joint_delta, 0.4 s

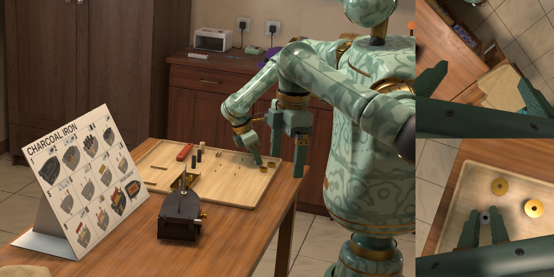R joints 85 72 -118 98 115 -93 42, 298 -461 799, -44 -11 -89, -24 97 0, 17. L joints -18 96 49 131 -117 130 -163, 315 363 1117, -1 -1 -100, -30 96 -1, 110. Torso joints 327. Base. Camera 499 1714 1635, -1 -94 -33, -100 -1 6

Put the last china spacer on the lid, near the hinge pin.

R533521507536522447525492 L500499500500499501499500 B500500500
